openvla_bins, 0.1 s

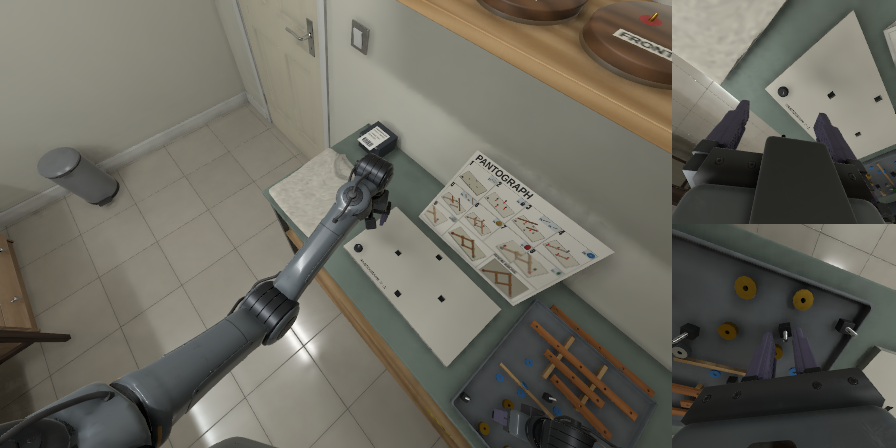R 443 509 661, 0 43 90, -93 -34 16, 27. L 84 -23 745, 0 43 90, 97 20 -10, 94. Base. Camera 864, 0 -43 -90

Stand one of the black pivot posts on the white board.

128 130 132 128 128 128 72 128 128 128 128 128 128 255 128 128 128
